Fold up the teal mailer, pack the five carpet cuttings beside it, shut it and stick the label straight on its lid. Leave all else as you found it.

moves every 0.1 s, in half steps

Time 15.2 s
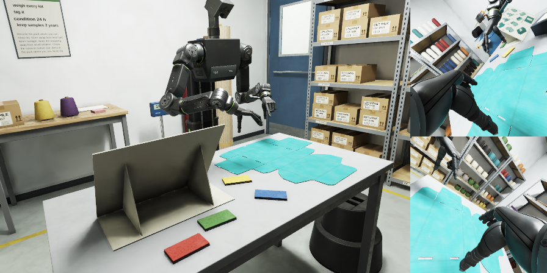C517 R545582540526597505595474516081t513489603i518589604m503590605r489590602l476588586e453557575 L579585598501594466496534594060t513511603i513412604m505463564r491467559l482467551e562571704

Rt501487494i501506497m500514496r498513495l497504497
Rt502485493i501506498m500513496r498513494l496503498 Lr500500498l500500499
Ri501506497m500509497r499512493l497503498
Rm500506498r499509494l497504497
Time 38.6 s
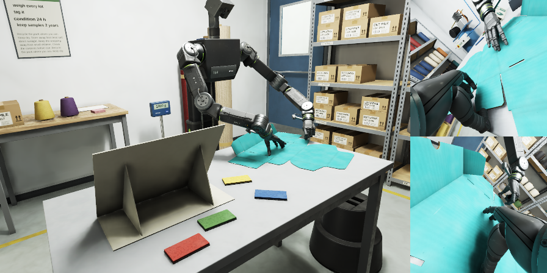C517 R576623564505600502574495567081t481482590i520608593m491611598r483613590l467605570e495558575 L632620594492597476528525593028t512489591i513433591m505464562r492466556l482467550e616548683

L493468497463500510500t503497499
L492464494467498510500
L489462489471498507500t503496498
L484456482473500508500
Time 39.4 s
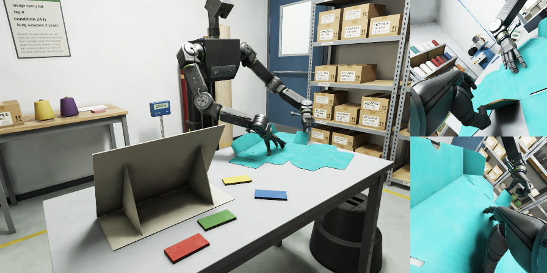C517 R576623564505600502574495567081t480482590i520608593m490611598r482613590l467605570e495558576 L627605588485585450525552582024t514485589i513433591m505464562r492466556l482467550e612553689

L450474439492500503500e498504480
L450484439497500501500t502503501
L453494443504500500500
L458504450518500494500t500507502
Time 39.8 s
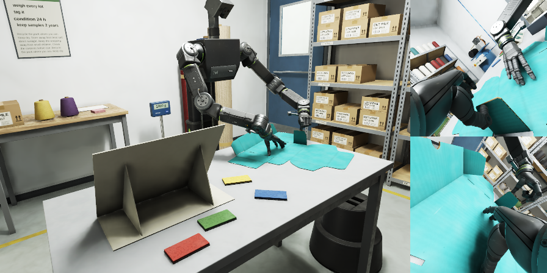C517 R576623564505600502574495567081t481482590i520608593m491612598r482613590l467605570e495558576 L620603579484585450525552582026t516487590i513433591m505464562r492466556l482467550e612553685

Rt502498500 L465510455530500491500t499504501
Rt504498501 L465522455537500490500
Rt506498502 L466534453538500488500t498501500
Rt506498502 L465548450538500488500
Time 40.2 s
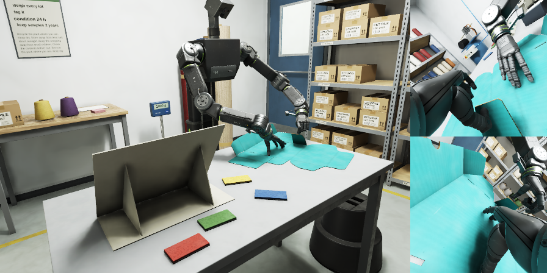C517 R576623564505600502574495567081t484480590i520608593m491612598r482613590l467605570e495558575 L614607572489594468527534590029t514490591i513433591m505464562r492466556l482467550e617547676

Rt505499502 L465558450533500488500e500478404
Rt503500501 L469568456528500490500e482494410
Rt500501501 L474568465521500492500t500499500e469508424
L482552477e470512448
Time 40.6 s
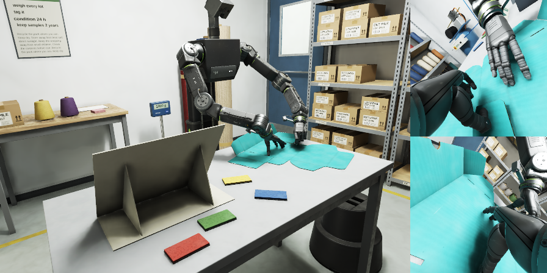C517 R576623564505600502574495567081t484479590i520608593m491612598r482613590l467605570e495558575 L609618566494598482529519594028t513489591i513433591m505464562r492466556l482467550e615546662

hold
Lt500499500
hold
hold
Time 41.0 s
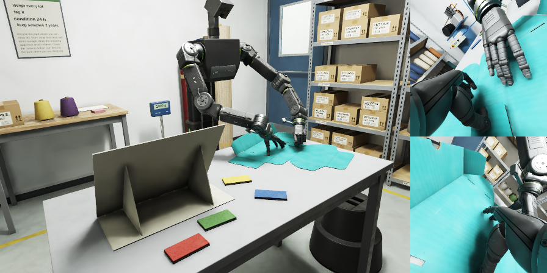C517 R576623564505600502574495567081t483480591i520608593m490612598r482613590l467605570e495558576 L609619565495599484529517594027t513488590i513433591m505464562r492466556l482467550e613546658

hold
R497518501 L510474513492500503500
L521444528482500506500
R497518503 L538424549475500509500
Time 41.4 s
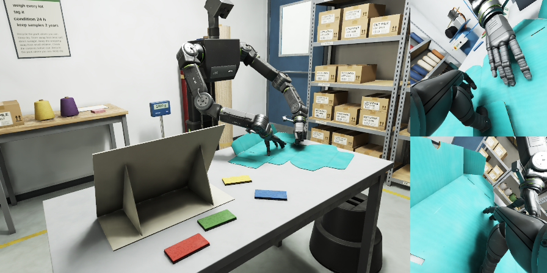C517 R576623564505600502574495567081t483480591i520608593m491612598r483613590l467605570e495558576 L610615567494598479528522593027t513488591i513433591m505464562r492466556l482467550e615546662

L548424566467500510500
L560438578467500510500
L567452587473500508500
Rt502501502 L568458596481502505500
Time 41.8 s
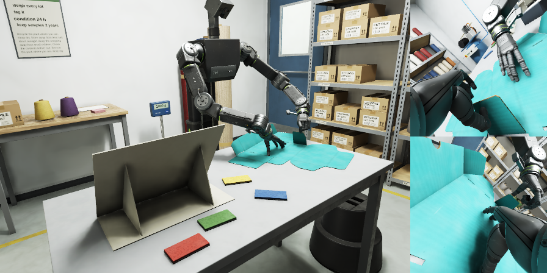C517 R576623564505600502574495567081t483480591i520608593m491612598r482613590l467605570e495558576 L619605578489593465527537589027t513488591i513433591m505464562r492466556l482467550e618546679

Rt503501502 L559464606e508482599
Rt503501502 L548480618495504502500e505476600
L534498630497506501500e498478601
L524512637499508502500e488482599
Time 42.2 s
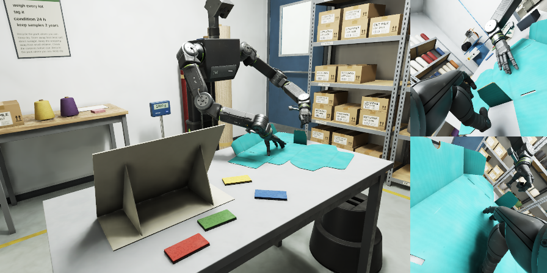C517 R576623564505600502574495567081t484480591i520608593m491612598r482613590l467605570e495558576 L626603597488592462528540587027t513488591i513433591m505464562r492466556l482467550e619543695

L518520640499508502500e483482597
L517522640499508502500e481478590
L516528635497508501500
L516550611495506502500
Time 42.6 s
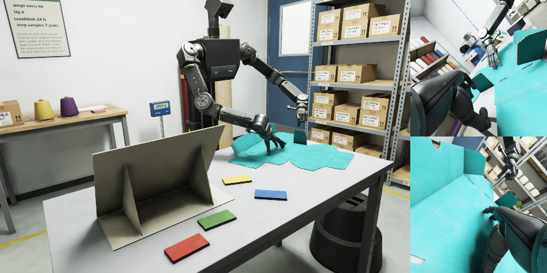C517 R576623564505600502574495567081t484480591i520608593m491612598r482613590l467605570e495558575 L629606618486591462531541586027t513488591i513433591m505464562r492466556l482467550e616541709

L511574581490504502500
L503594545485502504500
L495598517482502507500
L481572490484500506500
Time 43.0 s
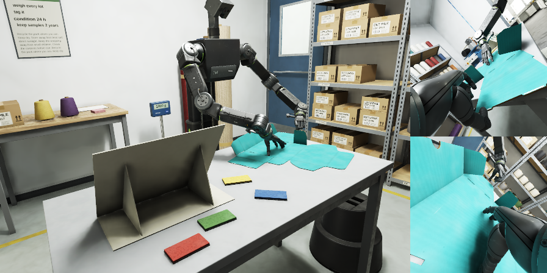C517 R576623564505600502574495567081t484480591i520608593m491612598r483613590l467605570e495558575 L630620625482587454531549581027t513488591i513433591m505464562r492466556l482467550e609549709

L469536470490500504500
L461492468503500497500e503494508
L456462475516500494500
L449442487523500492500
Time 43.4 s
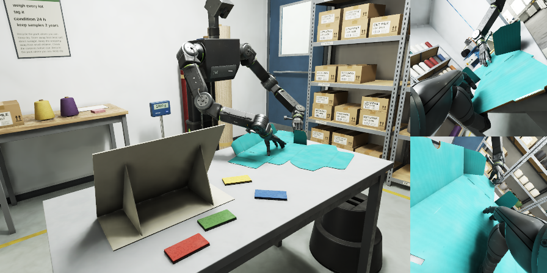C517 R576623564505600502574495567081t484480591i520608593m491612598r483613590l467605570e496558575 L625620621483588456532547583028t512489591i513433591m505464562r492466556l482467550e608551707

L440432492523500492500
L436424486520500493500
L435418479518500494500
L440416468
